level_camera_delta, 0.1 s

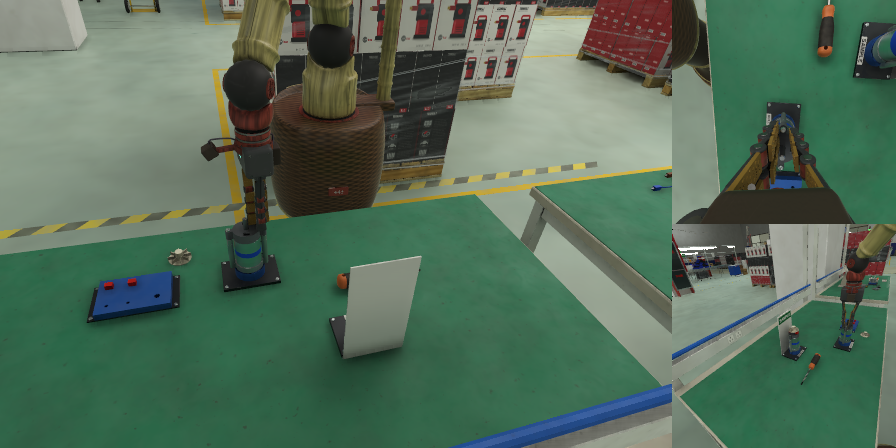R -137 525 710, 0 100 0, 37 0 -93, 15. Base. Camera 677, 3 60 80, 100 -4 0

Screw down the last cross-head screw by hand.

R500500500500500500485
